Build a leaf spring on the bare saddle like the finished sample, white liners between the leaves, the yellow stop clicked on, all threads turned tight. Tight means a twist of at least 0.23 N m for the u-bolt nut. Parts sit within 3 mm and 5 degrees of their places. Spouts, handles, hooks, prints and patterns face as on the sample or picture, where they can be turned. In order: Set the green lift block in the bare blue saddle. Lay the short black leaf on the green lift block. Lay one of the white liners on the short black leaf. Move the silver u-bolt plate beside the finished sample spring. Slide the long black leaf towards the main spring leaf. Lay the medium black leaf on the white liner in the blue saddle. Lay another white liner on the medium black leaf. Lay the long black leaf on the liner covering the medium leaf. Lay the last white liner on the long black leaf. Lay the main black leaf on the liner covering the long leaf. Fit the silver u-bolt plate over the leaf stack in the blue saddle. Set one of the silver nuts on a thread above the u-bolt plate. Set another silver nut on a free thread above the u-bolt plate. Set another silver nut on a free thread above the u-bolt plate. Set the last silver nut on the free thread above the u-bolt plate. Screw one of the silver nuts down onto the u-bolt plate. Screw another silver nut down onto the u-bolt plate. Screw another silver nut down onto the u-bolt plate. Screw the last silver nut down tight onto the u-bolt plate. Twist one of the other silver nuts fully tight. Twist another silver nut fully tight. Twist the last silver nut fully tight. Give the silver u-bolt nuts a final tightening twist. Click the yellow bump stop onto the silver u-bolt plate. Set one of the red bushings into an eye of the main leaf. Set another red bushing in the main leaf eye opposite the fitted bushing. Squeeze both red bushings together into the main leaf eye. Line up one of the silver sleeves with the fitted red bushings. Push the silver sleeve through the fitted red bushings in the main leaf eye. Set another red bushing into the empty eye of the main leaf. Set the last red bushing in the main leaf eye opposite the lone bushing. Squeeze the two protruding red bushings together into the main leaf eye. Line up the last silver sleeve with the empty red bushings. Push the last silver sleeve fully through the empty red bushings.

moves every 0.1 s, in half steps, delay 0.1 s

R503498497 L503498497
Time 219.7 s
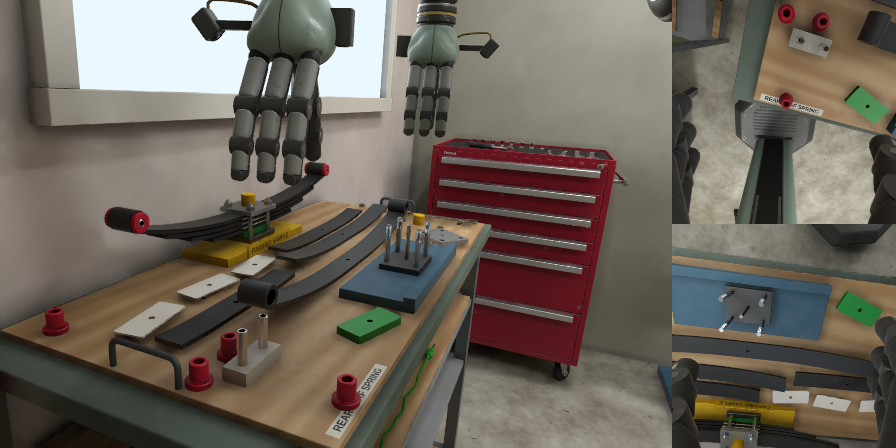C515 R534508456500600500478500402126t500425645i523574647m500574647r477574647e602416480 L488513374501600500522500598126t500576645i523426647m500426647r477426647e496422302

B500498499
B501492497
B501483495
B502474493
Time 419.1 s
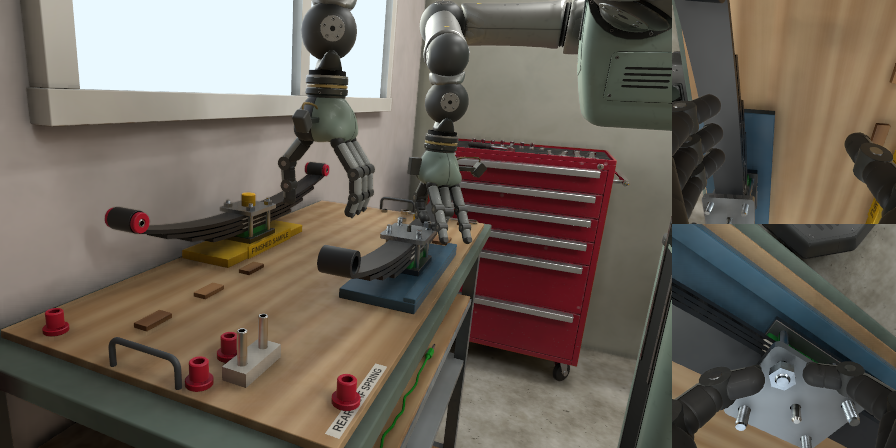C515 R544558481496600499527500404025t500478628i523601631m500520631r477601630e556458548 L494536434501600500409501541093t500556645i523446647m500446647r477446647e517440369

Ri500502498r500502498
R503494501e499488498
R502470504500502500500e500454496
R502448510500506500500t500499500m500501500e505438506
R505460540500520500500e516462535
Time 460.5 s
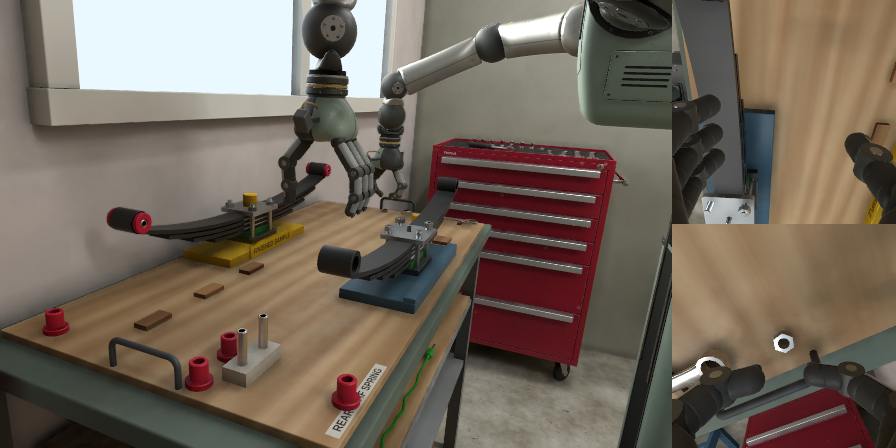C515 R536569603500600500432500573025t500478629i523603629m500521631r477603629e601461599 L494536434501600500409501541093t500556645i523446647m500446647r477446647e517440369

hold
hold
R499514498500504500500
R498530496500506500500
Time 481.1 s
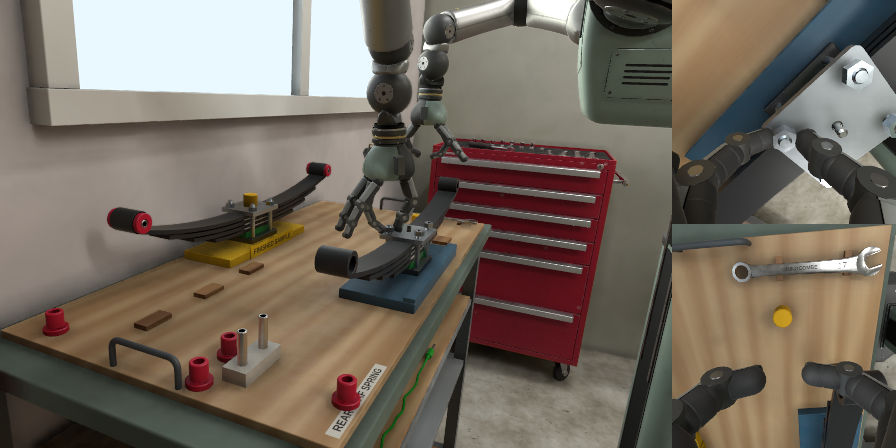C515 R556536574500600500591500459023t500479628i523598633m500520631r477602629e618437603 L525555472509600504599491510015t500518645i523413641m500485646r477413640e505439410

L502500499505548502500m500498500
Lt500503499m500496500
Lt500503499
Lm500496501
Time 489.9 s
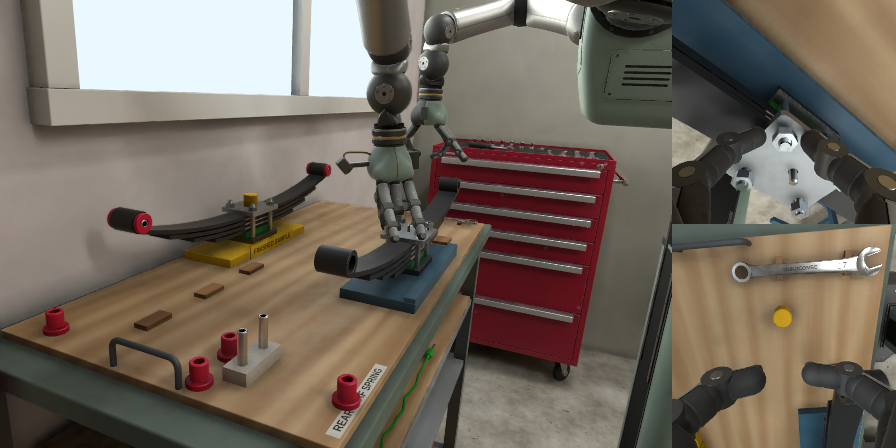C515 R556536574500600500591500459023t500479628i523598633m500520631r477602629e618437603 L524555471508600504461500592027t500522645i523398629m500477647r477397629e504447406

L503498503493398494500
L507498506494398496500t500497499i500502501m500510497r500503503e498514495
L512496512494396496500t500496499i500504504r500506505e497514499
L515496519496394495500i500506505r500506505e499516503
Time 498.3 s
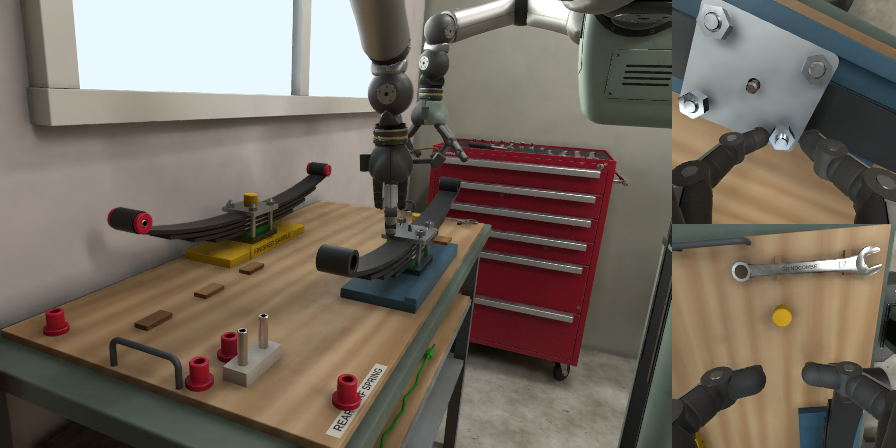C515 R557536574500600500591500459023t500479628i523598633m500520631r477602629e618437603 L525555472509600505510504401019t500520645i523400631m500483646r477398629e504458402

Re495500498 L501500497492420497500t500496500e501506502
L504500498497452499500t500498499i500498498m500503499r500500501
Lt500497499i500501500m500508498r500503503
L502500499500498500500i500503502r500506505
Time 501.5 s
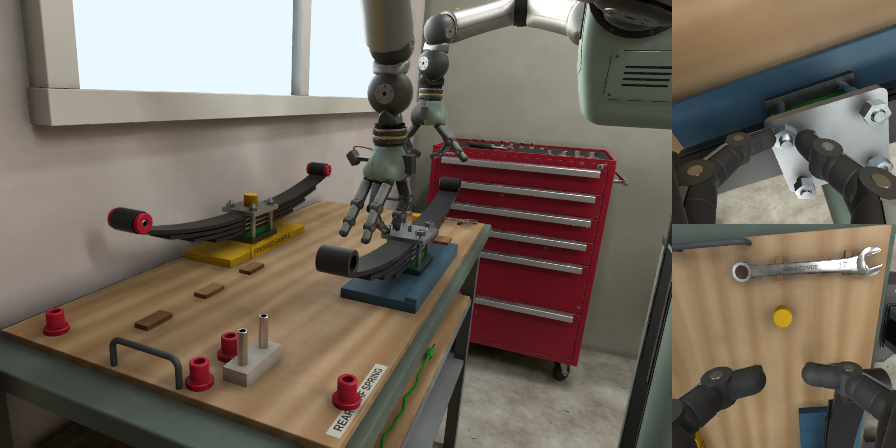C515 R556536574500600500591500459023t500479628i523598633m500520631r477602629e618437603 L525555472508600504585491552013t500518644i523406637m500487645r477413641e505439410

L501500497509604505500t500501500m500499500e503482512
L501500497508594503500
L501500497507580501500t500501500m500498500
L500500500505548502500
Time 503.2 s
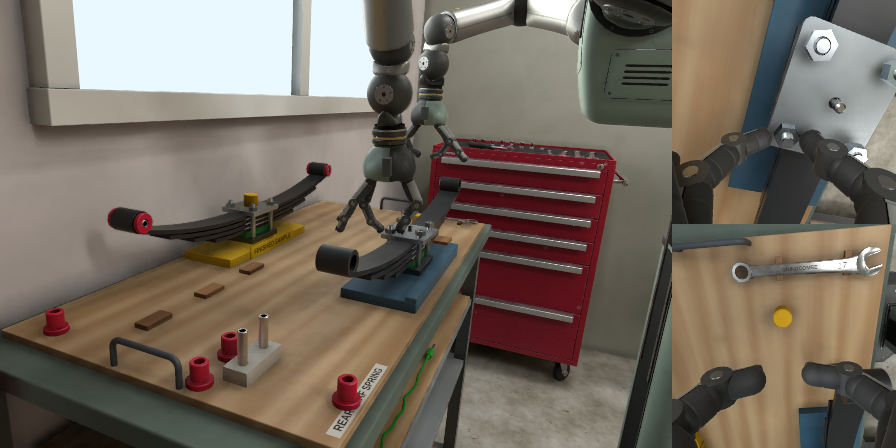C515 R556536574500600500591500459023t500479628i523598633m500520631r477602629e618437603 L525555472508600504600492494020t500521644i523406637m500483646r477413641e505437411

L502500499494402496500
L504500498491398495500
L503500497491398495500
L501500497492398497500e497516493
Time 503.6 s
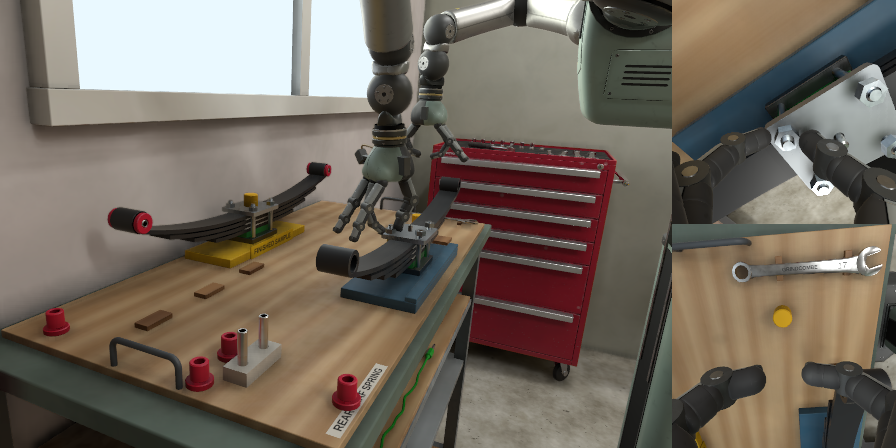C515 R556536574500600500591500459023t500479628i523598633m500520631r477602629e618437603 L525555472509600504577491563020t500520644i523406637m500483646r477413641e505441409

L501500497492398497500
L502498499492398497500
L502500499492398497500
L501500497491398495500e498514495
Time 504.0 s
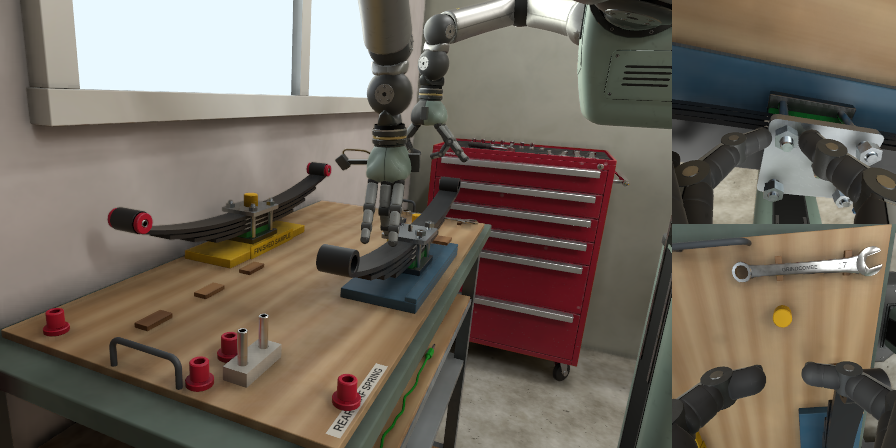C515 R556536574500600500591500459023t500479628i523598633m500520631r477602629e618437603 L525555472508600504510495599020t500520644i523406637m500483646r477413641e504445407

L501500497491398495500t500500501
L503500501492398497500
L505500502494398496500
L509498505494396496500m500507498e498514496
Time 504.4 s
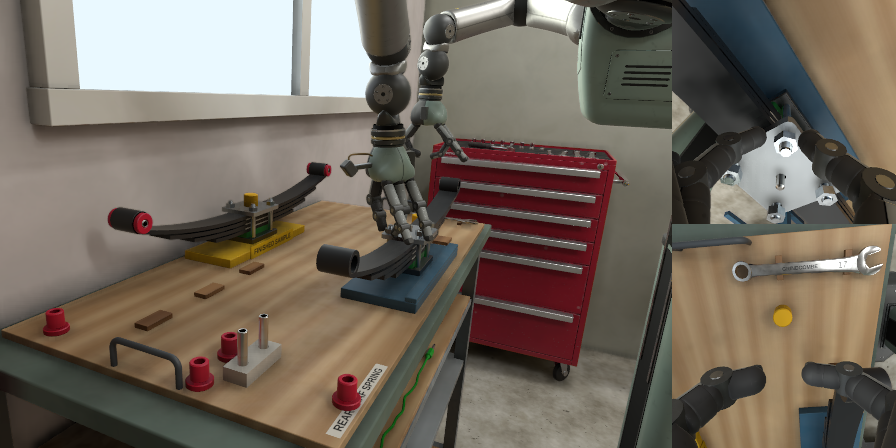C515 R556536574500600500591500459023t500479628i523598633m500520631r477602629e618437603 L524555470508600503437503577025t500520645i523406637m500478647r477413641e504449405

L512498512494398496500e498512505
L513496520496398495500t500500499m500507498e498518501
L512494527498394496500m500506498e499518498
L508494533498396496500m500504499e500514504
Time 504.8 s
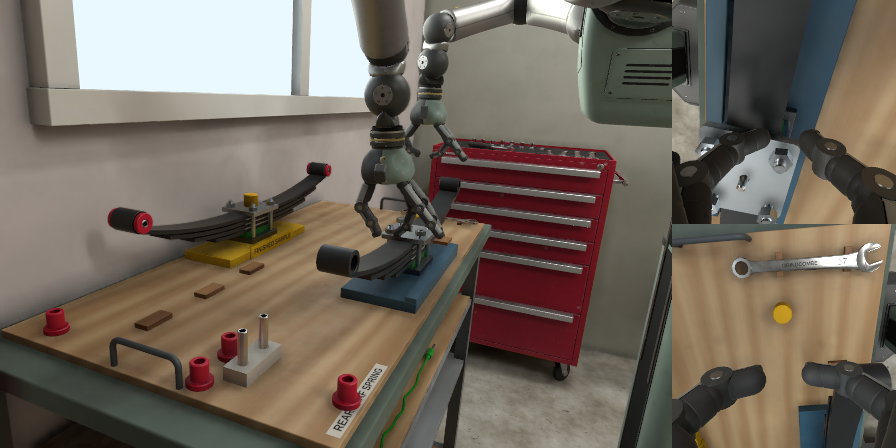C515 R556536573500600501591500459023t500479628i523598633m500520631r477602629e618437603 L524555468509600502401509511017t500520645i523406637m500485644r477413641e504451403

L505502511491394495500i500498498m500499501r500496497
L499500503492396497500m500498501r500496497
L498500495492396497500m500498501
L501500493492396497500t500501501m500498501
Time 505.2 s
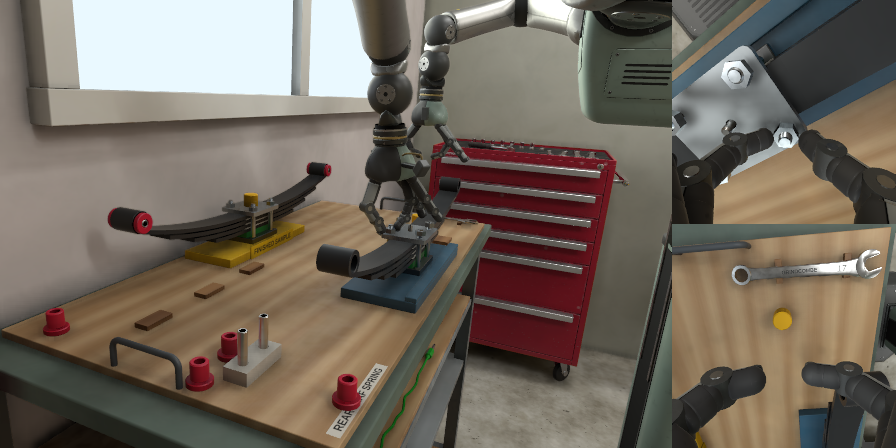C515 R557536575500600500591500459023t500479628i523598633m500520631r477602629e619437603 L525555473509600504422509438019t500520644i523408638m500484645r477410638e504455403

L502500495492396497500e501512497
L502500499492398497500
L500500500492398497500t500499500i500489491m500499501r500488491
Re495500498 L500500500492398497500t500495500e501512497
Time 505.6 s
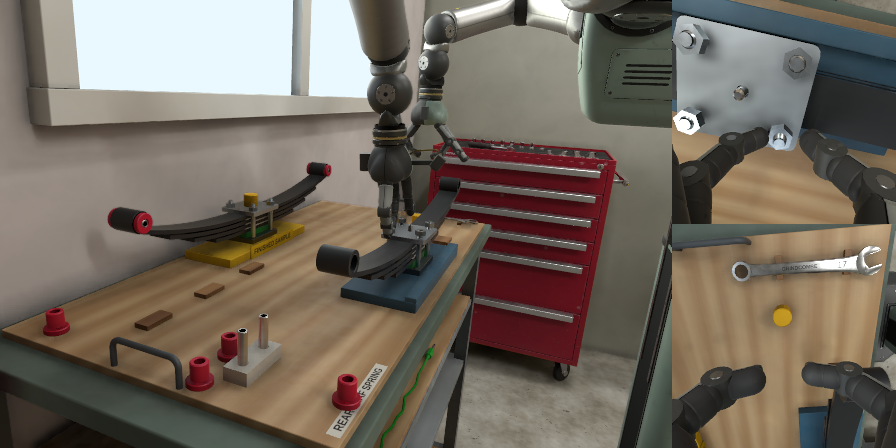C515 R557536574500600500591500459023t500479628i523598633m500520631r477602629e618437603 L525555472509600504490505401022t500521645i523408638m500481646r477409637e504458402

L501500497491400495500r500491493
L501502497494408496500t500495500
L504502498494420496500t500497499m500503500e500508500
L508500503497452497500t500495498i500501500m500506499r500505504
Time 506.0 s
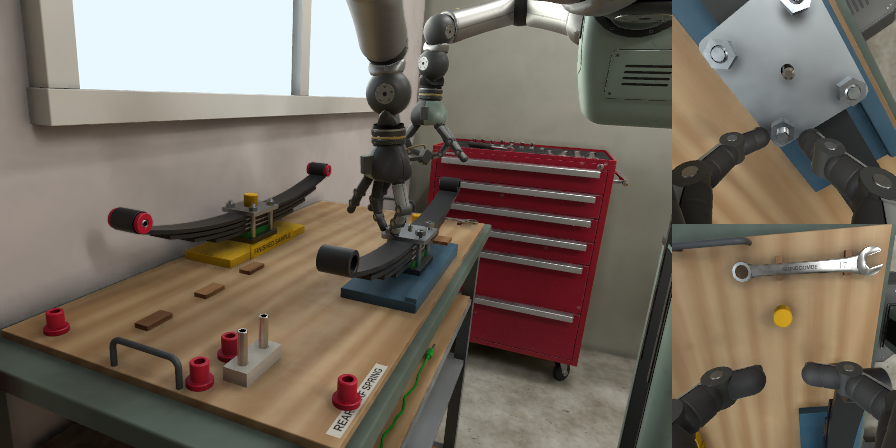C515 R556536574500600500591500459023t500479628i523598633m500520631r477602629e618437603 L524555471508600504558498419021t500520646i523400631m500481646r477398629e504460401

Lt500494498i500503503m500507498r500506505
Li500504503m500506498r500506505
Li500503502r500506505
L511498510504506498500r500506505
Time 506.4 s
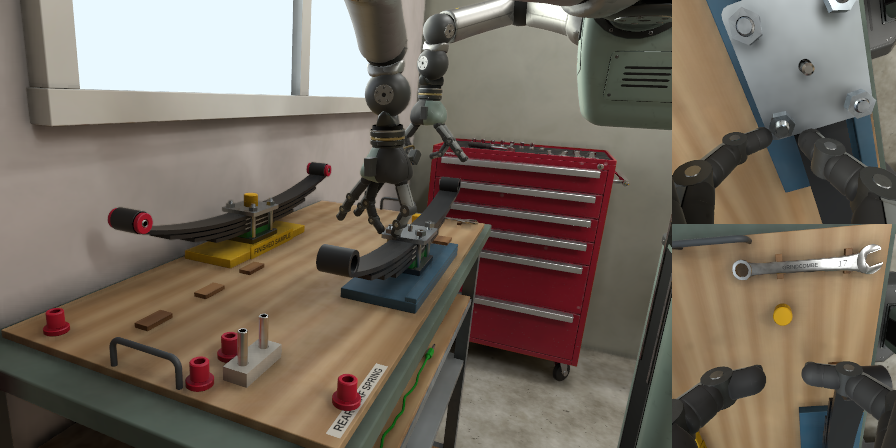C515 R556536574500600500591500459023t500479628i523598633m500520631r477602629e618437603 L524555470508600503569497428019t500520646i523404635m500484646r477403634e504460401

L511498510506534499500i500504503r500506504
L509498511507566501500i500505503r500502501
L509498509508590503500
L509498505510604502500i500503502r500502501e498486505
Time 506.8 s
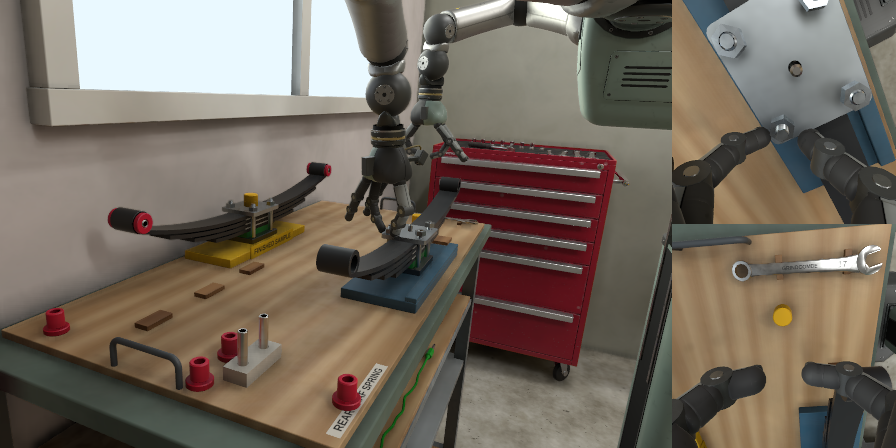C515 R556536574500600500591500459023t500479628i523598633m500520631r477602629e619437603 L524555472508600504541500409019t500519645i523409638m500482647r477409638e504459402

L511498500509608500500i500503502r500504502e498482505
L516498497509610500500i500503502e498484505
L521500493507610501500t500498499r500503502
L526500490507612501500m500508498
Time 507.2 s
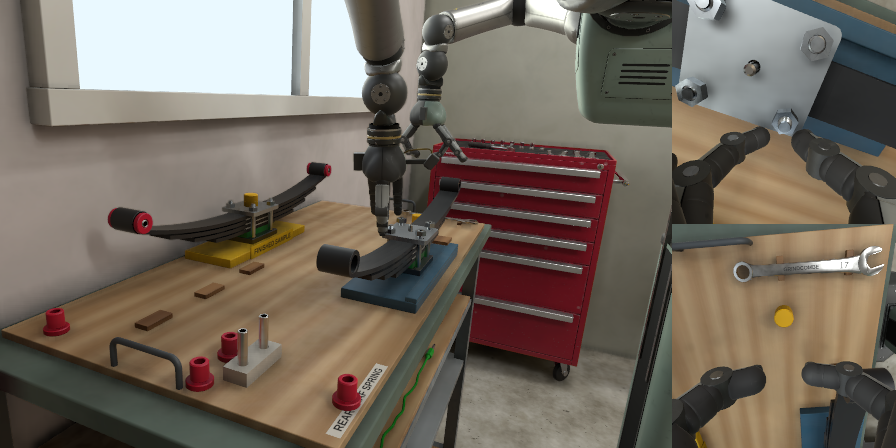C515 R556536575500600500591500459023t500479628i523598633m500520631r477602629e618436603 L521555473507600505465508407015t500515644i523412640m500482647r477412640e503455403

L531500486504612500500m500507498
L526500484505612502500t500499500e500486509
L507500490508610503500m500506498e500480511
L501502493507610501500
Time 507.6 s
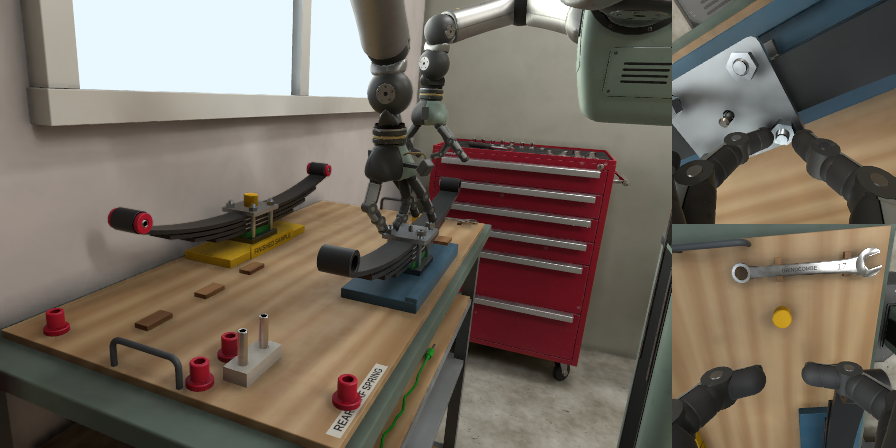C515 R557536574500600500591500459023t500479628i523598633m500520631r477602629e619437603 L525555473508600505413509452014t500516644i523413640m500485646r477413641e504454403

L498504496508608503500t500496499m500505498
L497502499509606505500m500504499
L499500498509606505500e502480514
L501500497509606505500m500506498
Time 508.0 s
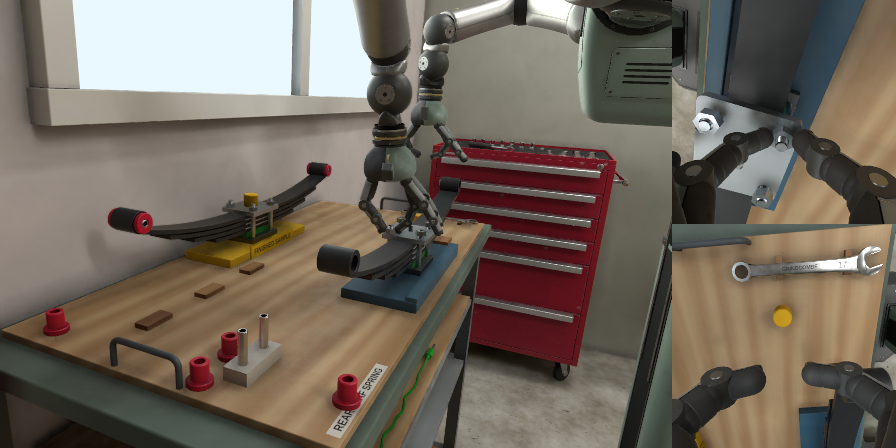C515 R556536574500600500591500459023t500479628i523598633m500520631r477602629e618437603 L525555472509599504409507541013t500515644i523413641m500484646r477413641e504449405

L501500497509606505500
L500500496509608505500
L500500496509606505500
L504500498508606503500e501482513
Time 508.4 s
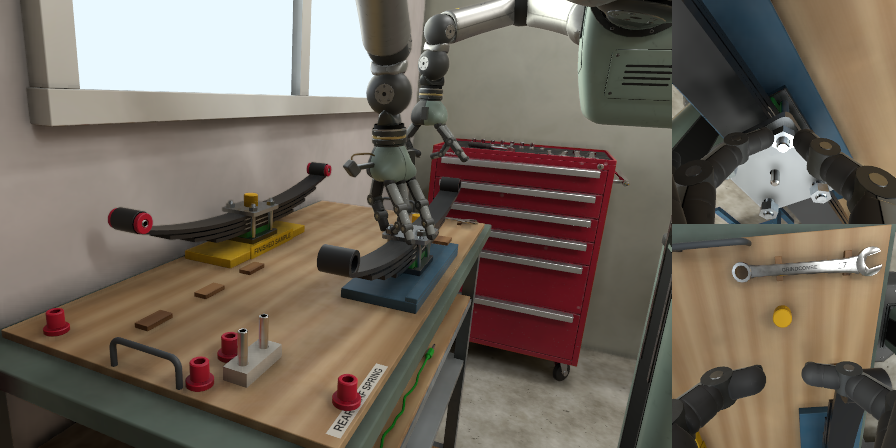C515 R556536574500600500591500459023t500479628i523598633m500520631r477602629e618437603 L524555472508600504466499594014t500517645i523413641m500485646r477413641e504446406

L511500500508606503500
L517500499508608503500m500502500
L524498494507610501500e503482516
L528498489506608499500e503480512
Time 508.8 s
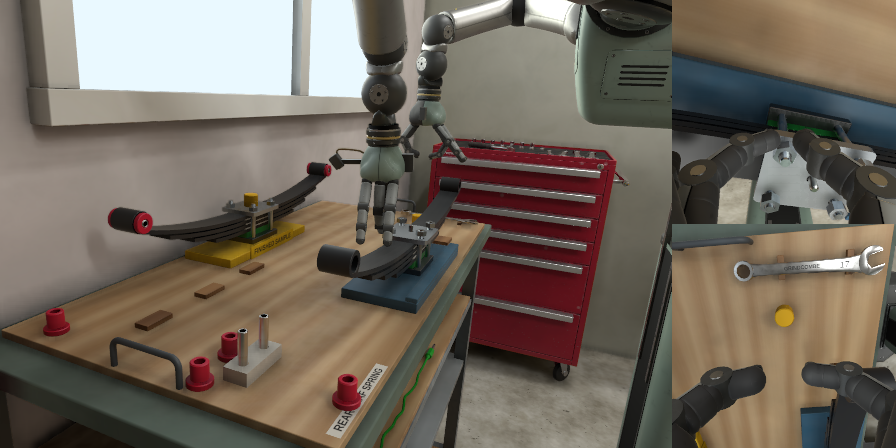C515 R556536575500600500591500459023t500479628i523598633m500520631r477602629e619437603 L521555474506600505543493590007t500515644i523413641m500490644r477413641e504442409

L532500483504610500500t500500499i500496497m500498501r500496497e502482510
L519498485506606504500t500505501i500489493m500494501r500489492
L510502484505598502500t500507501i500487491m500494501r500487491
L500504491505584502500t500507501i500488491m500494500r500488491
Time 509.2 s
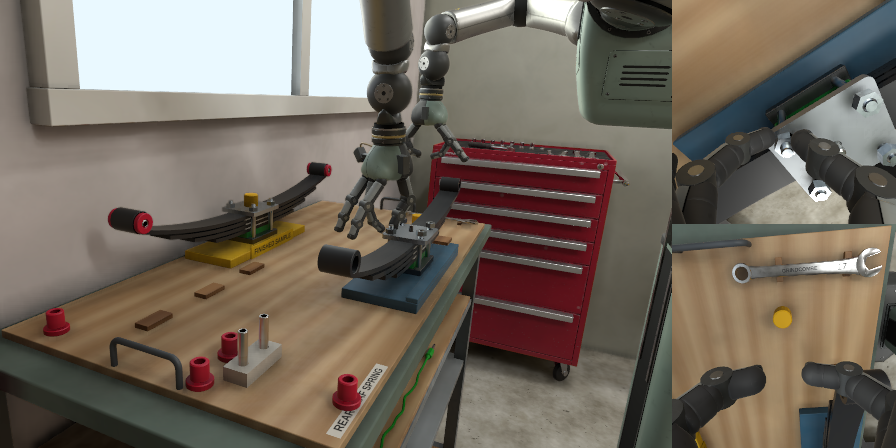C515 R557536575500600500591500459023t500479628i523598633m500520631r477602629e619437603 L525554472507600504595492531014t500516644i523406636m500485646r477407637e506438410

L497504497503550501500t500506501i500494495m500495501
Lm500494501
L500500500t500501500m500493502
Li500499499m500491503
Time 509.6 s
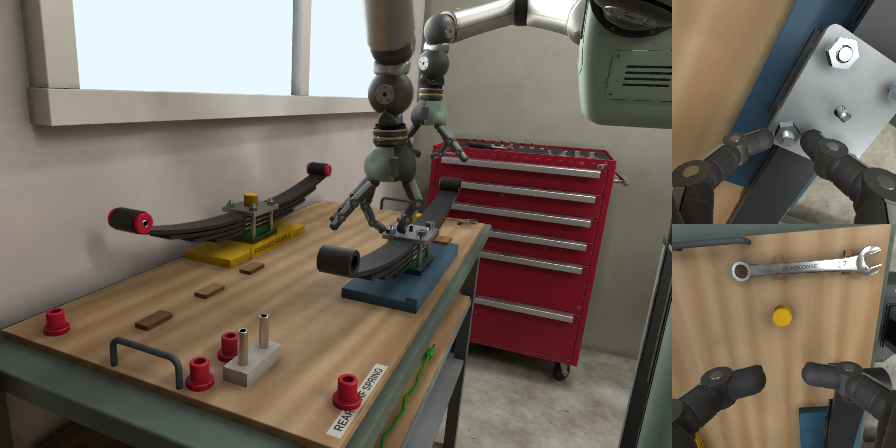C515 R556536574500600500591500459023t500479628i523598633m500520631r477602629e618437602 L525555472508600504600492501021t500522645i523398630m500484645r477398630e506437411

Lm500497502
Lt500499500m500501500
L502494499500482500500
L502486499497450499500
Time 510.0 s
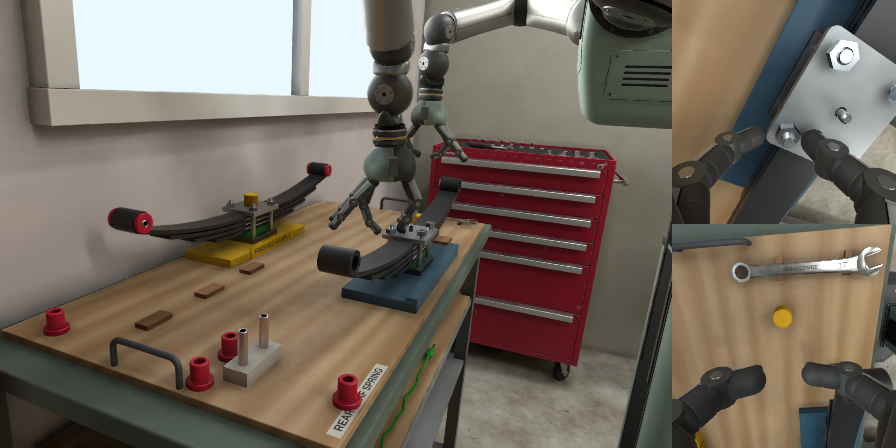C515 R556536574500600500591500459023t500479628i523598633m500520631r477602629e618437603 L525555472508600504600492503026t500522645i523399630m500479647r477398629e506437411

L501482497495422498500e500498491
L501482497495406498500e500500491
L502484499495400498500e499504487
L503486497495396498500
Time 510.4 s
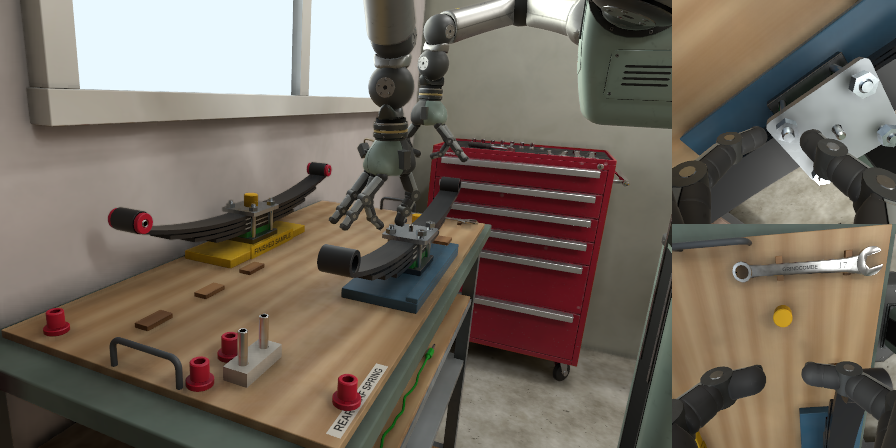C515 R556536574500600500591500459023t500479628i523598633m500520631r477602629e618437603 L525551472507600505580492560025t500521645i523399630m500479647r477398629e506437408

L504488498495396498500
L504492498496396495500
L505496496496398495500e498512490
L508498494497398497500
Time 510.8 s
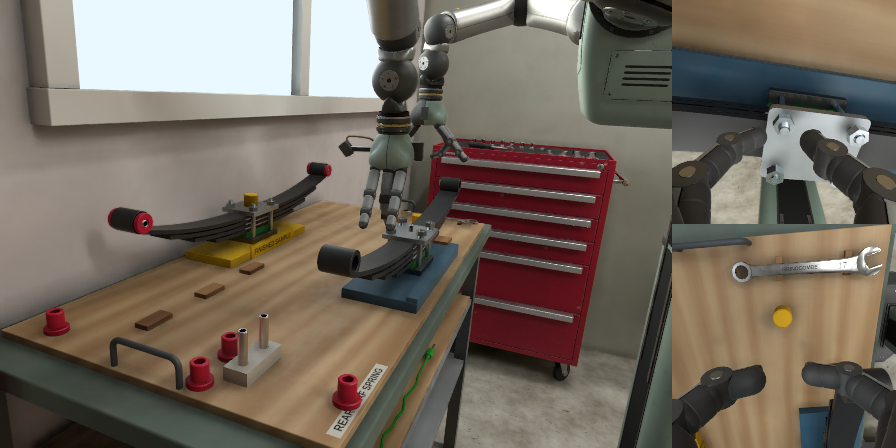C515 R556536574500600500591500459023t500479628i523598633m500520631r477602629e618437603 L525549472506600506513494599025t500521645i523399630m500479647r477398629e505440405

L516498493497398497500
L522498490496396495500e498512495
L522498490497398497500e497510499
L526498488498398496500e498512496
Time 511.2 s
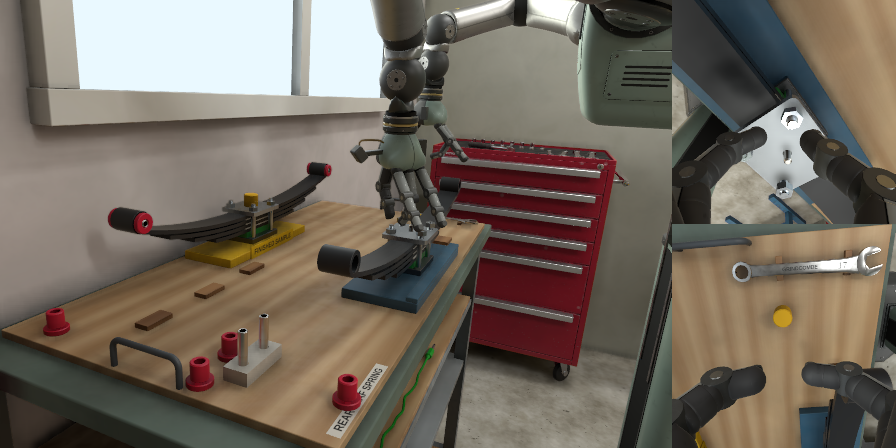C515 R556536574500600500591500459023t500479628i523598633m500520631r477602629e618437603 L528549470504600506440498580025t500521645i523399630m500479647r477398629e505443404

L527500488498396495500e498512495
L525500487498396495500e499512492
L525498487500398496500e500512491
L526498488500396496500e499512498
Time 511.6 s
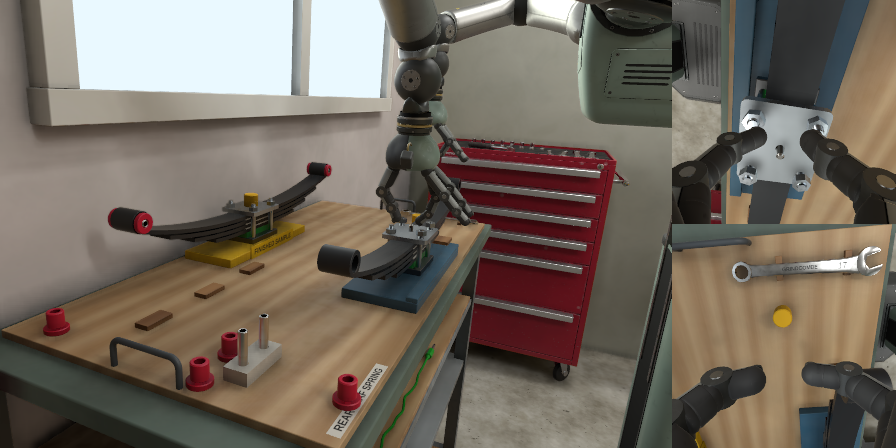C515 R556536574500600500591500459023t500479628i523598633m500520631r477602629e618437603 L534549468503600507401502514025t500521645i523399630m500479647r477398629e505446402

L522498490499396494500e499510503
L518498492499398494500e498510501
L512500492500398496500e498514496
L506504495502396495500e500510500
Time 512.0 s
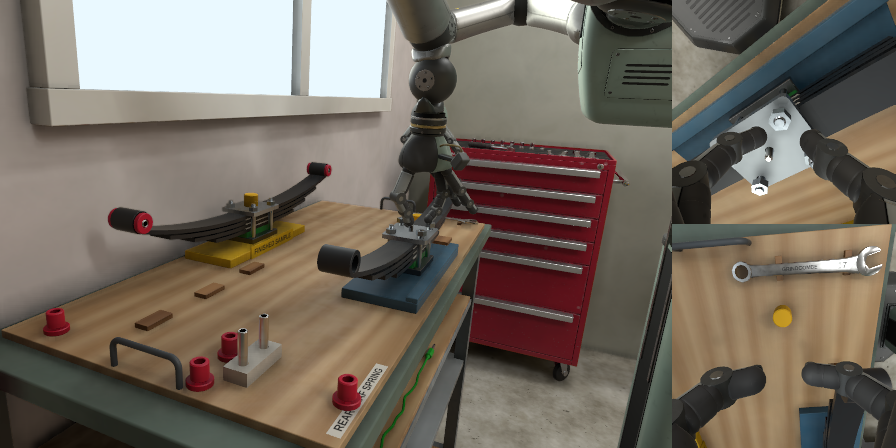C515 R556536574500600500591500459023t500479628i523598633m500520631r477602629e618437603 L538549466501600508420506440025t500521645i523399630m500479647r477398629e504448402

L503506497502396495500
L504506498501396493500
L504512498503396492500t500497500m500504500
L502514499504398494500t500495500m500505500e498518496
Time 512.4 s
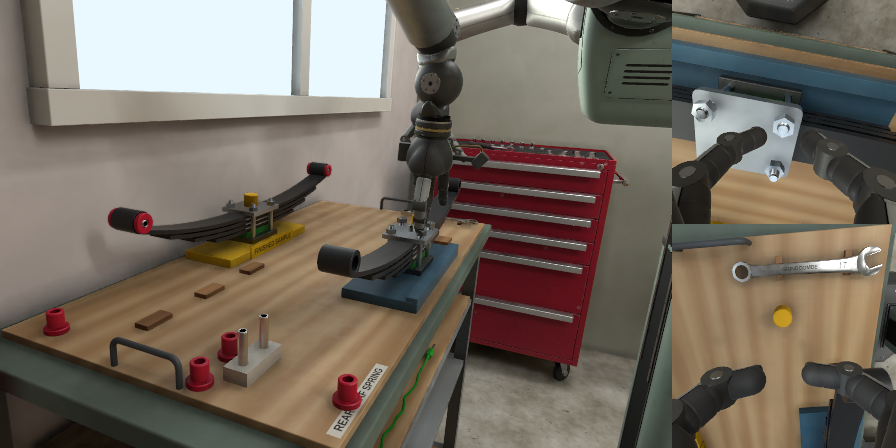C515 R556536574500600500591500459023t500479628i523598633m500520631r477602629e618437603 L538551466500600508487508401024t500521645i523399630m500480647r477398629e504451402

L501516497502402495500t500495500m500505500e498514505
L501516497502410495500t500495500m500505500e499518503
L502512499503436497500t500499499m500503499e499518498
L502504499502472499500t500496498i500501501m500507497r500504503e499506498
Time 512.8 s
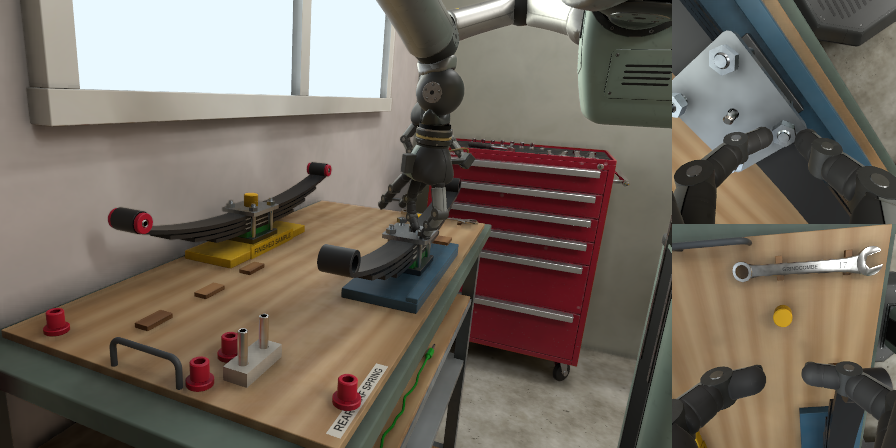C515 R557536574500600500591500459023t500479628i523598633m500520631r477602629e619438603 L538555466498600509554509416015t500517645i523399630m500484647r477398629e504455402

Li500504503r500506505
L502502499500500500500t500495499i500505504m500506498r500506505
L502500499t500496499i500505504r500506505
L502498499501518502500i500506504r500506505
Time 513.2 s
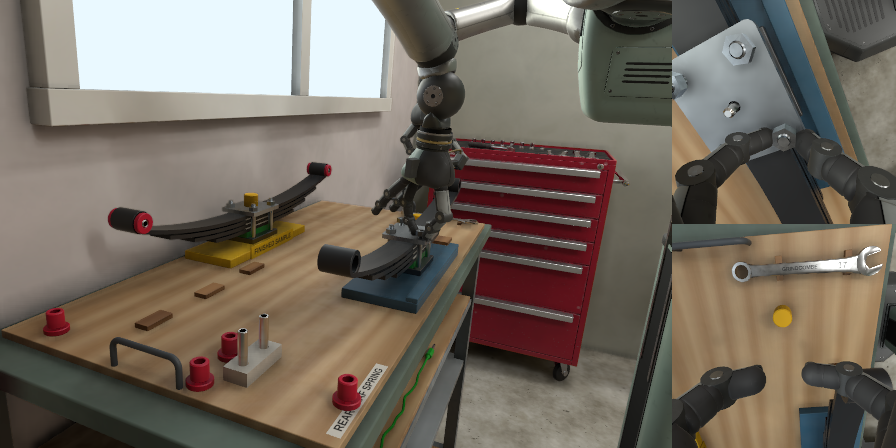C515 R556536574500600500591500459023t500479628i523598633m500520631r477602629e618437603 L538555466497600509560509420014t500517644i523403634m500486646r477403634e504455403

L502500499500552504500i500506504r500507505
L501500497499578507500r500504503
L501500497497594508500i500505503e500488500
L502500499498600510500
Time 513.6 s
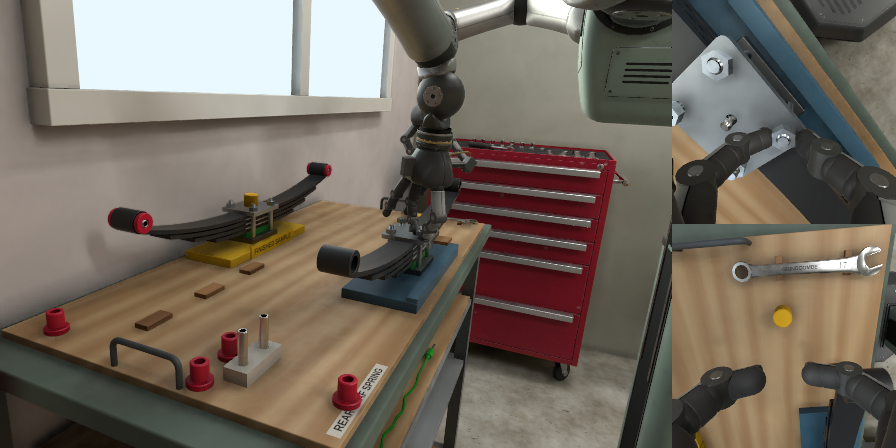C515 R556536574500600500591500459023t500479628i523598633m500520631r477602629e618437603 L538555466498600510521510403014t500516644i523409638m500485646r477410639e504454403

L502500499496604511500
L501500497496604511500
L501500497497604508500e501490502
L503498497497604508500
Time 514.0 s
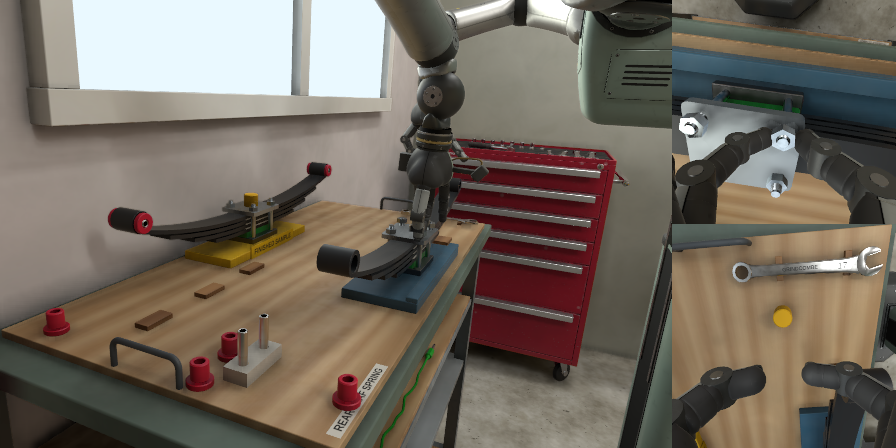C515 R556536574500600500591500459023t500479628i523598633m500520631r477602629e618437603 L538555466498600509445507417014t500516644i523412640m500485646r477410639e504452404

L502500495496604511500
L501500497498604510500e501490506
L498500501498602510500
L497500508500602509500
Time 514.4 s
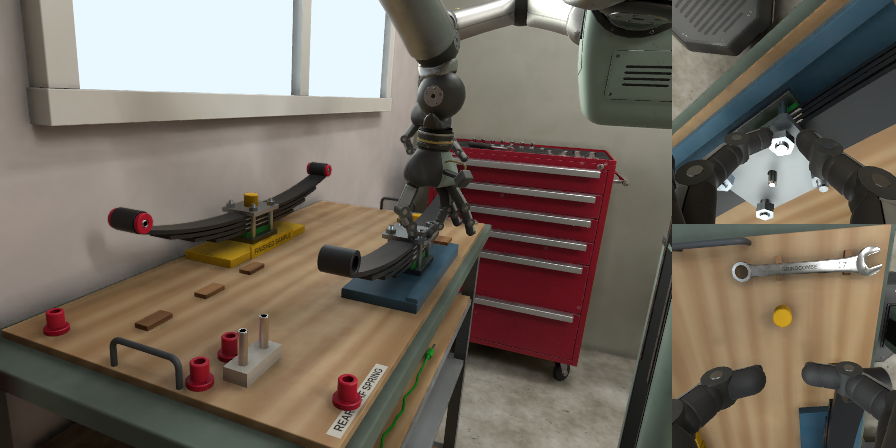C515 R557536574500600500591500459023t500479628i523598633m500520631r477602629e618437603 L539555464498600508402500480016t500519645i523412640m500485646r477410639e504450404

L499498513500604509500
L503498521500604509500e499492512
L508496527501606508500i500501501e500488515
L516496530501608508500t500497499m500501500e499488518
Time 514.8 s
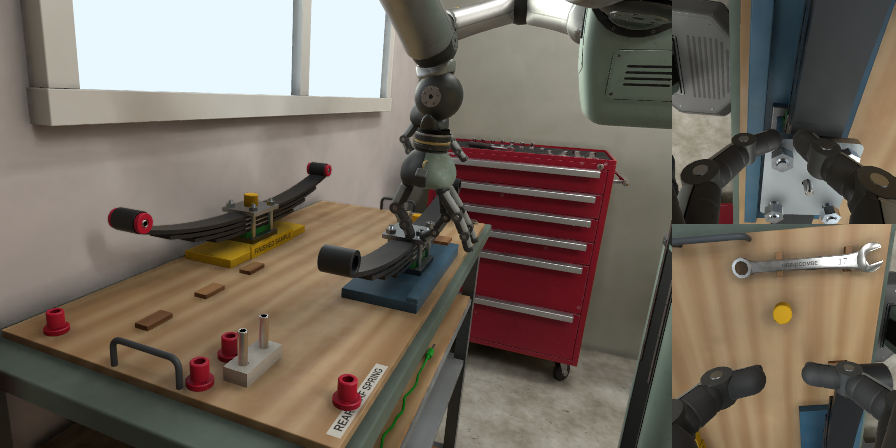C515 R555536573500600501591500459023t500479628i523598633m500520631r477602629e618437602 L536555461497600506416494554006t500514644i523412640m500491644r477410639e504448404

L523496531502608505500m500501500e499494513
L516496517499606507500t500499500m500503499e501494506
L516498510499606507500e500494504
L512500503499604507500e501494506
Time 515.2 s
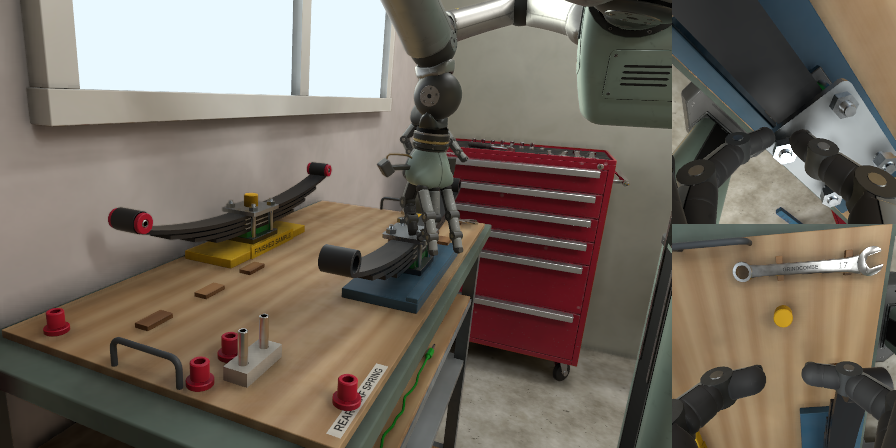C515 R557536575500600500591500459023t500479628i523598633m500520631r477602629e619437603 L537555466497600508482491598014t500515644i523413641m500484647r477410639e504445408

L509500500499602507500t500496499e501494502
L505500498497604508500m500509497e501494502
L503500497497604508500
L503500497497604508500m500507498
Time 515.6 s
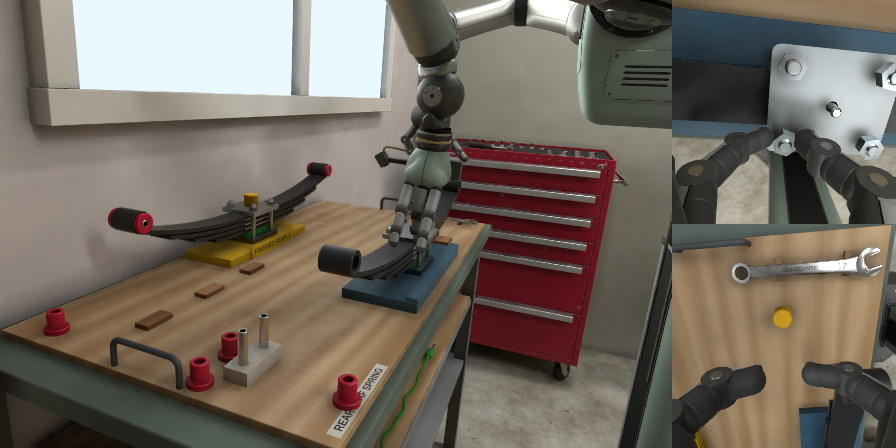C515 R557536575500600500591500459023t500479628i523598633m500520631r477602629e619437603 L538555466497600509556494582015t500517645i523413641m500484647r477410639e504444409

L503502497498604510500m500509497e501490508
L501502497498604510500t500497499m500506498
L498502501498604510500t500499500m500503499
L497502508500598509500t500501500m500502499
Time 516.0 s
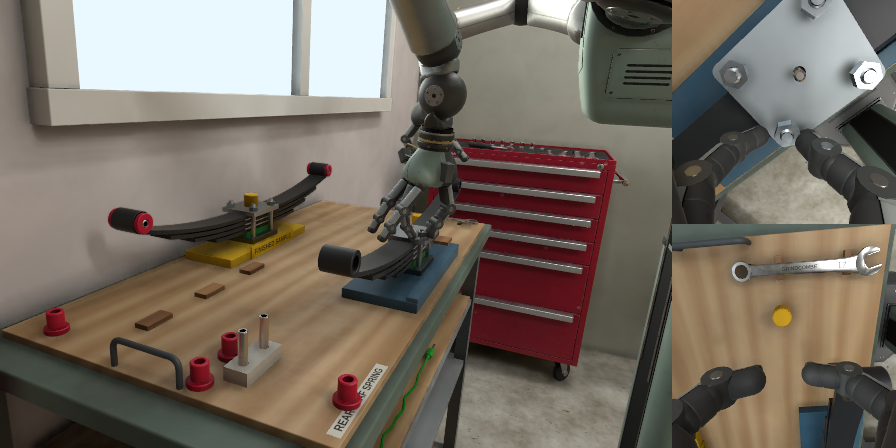C515 R557536574500600500591500459023t500479628i523598633m500520631r477602629e618437602 L539555464497600508598501518019t500517645i523413641m500481648r477410639e505441409

L499498513500590509500t500502500m500502499
L502496519502566505500m500501499e502490505
L506496524503532501500t500502500
L509494525504510500500t500504500m500496500
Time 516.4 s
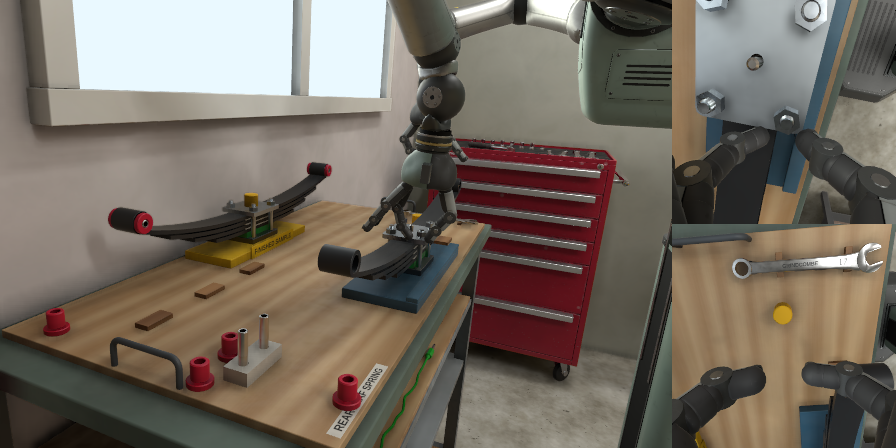C515 R556536573500600501591500459023t500479628i523598633m500520631r477602629e618437602 L537556462497600507593506464019t500519645i523413641m500482647r477410639e505440410

L511494526m500495501
Lm500494501
Lm500494501
Lm500494501
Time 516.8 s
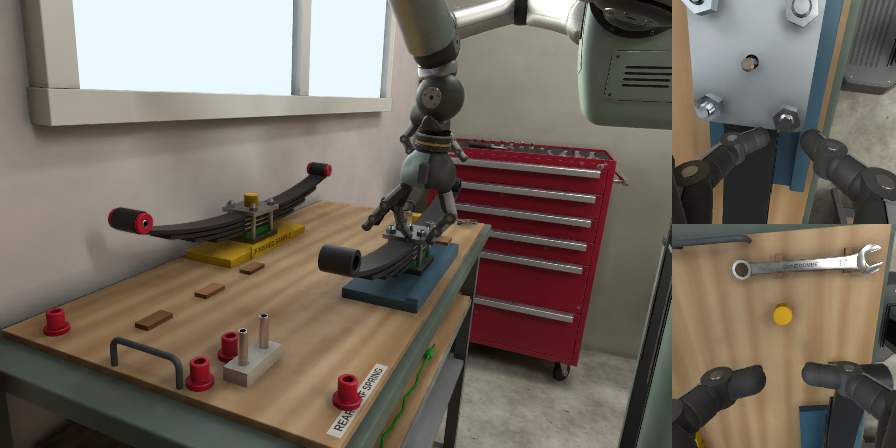C515 R556536574500600500591500459023t500479628i523598633m500520631r477602629e618437603 L537556462497600507593506463024t500522645i523413641m500481647r477410639e505440410

Lm500493501
hold
Lm500493501
Lm500492502
hold
Lm500492502
Lm500491502
hold
hold
Lm500491502
Lm500490502
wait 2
Lm500489502
hold
Lm500489503
hold
Lm500489503
Lm500488502
hold
Lm500488502
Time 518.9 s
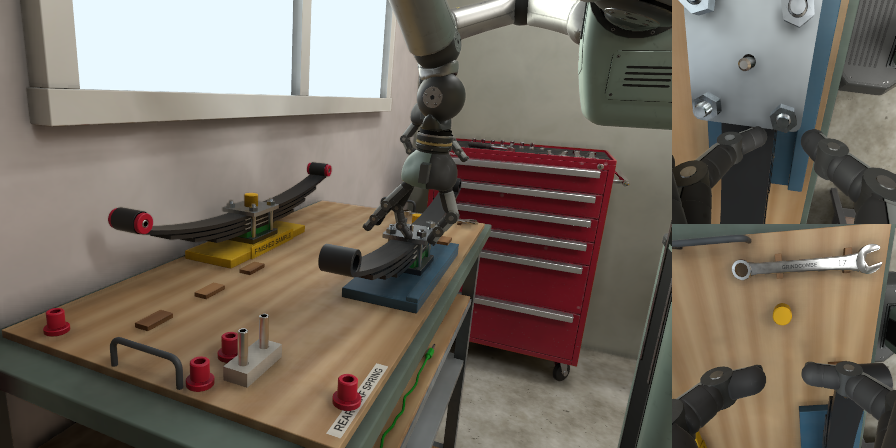C515 R556536574500600500591500459023t500479628i523598633m500520631r477602629e618437603 L538556462497600507593505463026t500522645i523413641m500479647r477410639e505440410

hold
hold
Lm500487502
hold
hold
Lm500487503
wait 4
Lm500487502
hold
hold
Lm500486502
hold
hold
hold
L505494526507468497500
L505494526508430494500
L504496523507408492500
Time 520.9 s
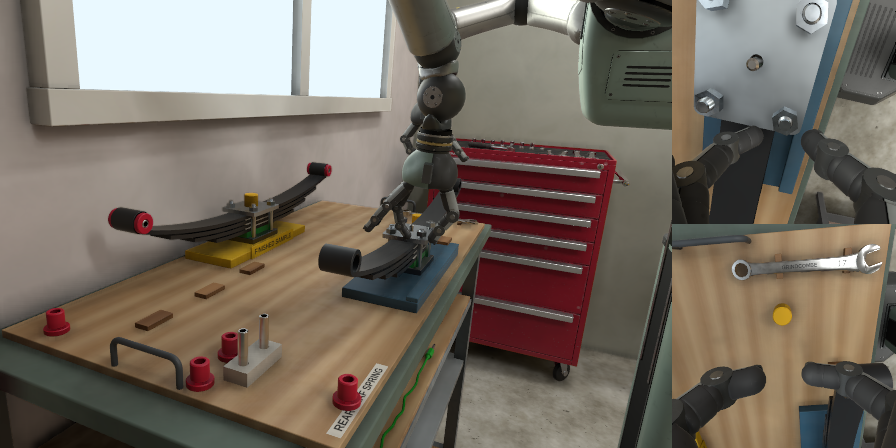C515 R556536574500600500591500459023t500479628i523598633m500520631r477602629e618437603 L538555464497600508599504488035t500522645i523413641m500470649r477410639e505441410

L502498510507400490500m500496501e499510494
L503498501505394491500m500506499
L501498497505394491500m500511498
L497498499506394493500m500511498
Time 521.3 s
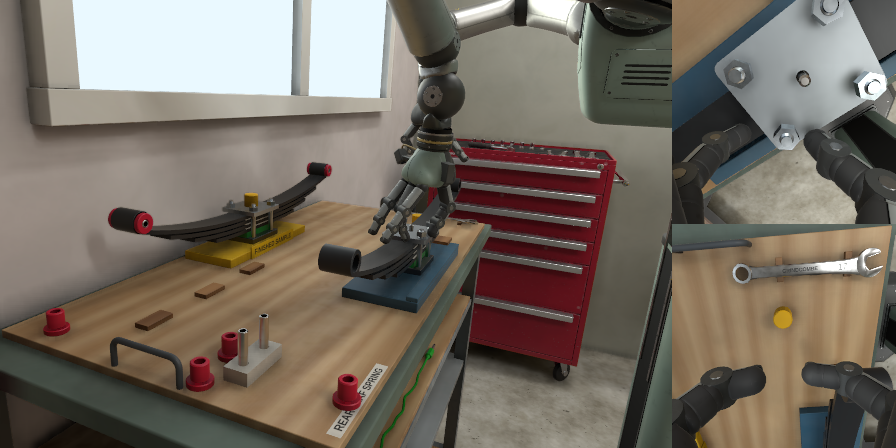C515 R557536575500600500591500459023t500479628i523598633m500520631r477602629e618437603 L540555465498600508579496561037t500525646i523413641m500471649r477410639e504443409

L492498506506392493500t500496499e499508494
L483498512506388493500e501506497
L474498516505388496500t500494499m500502500e499506494
L464498516504386498500t500494499e499508494
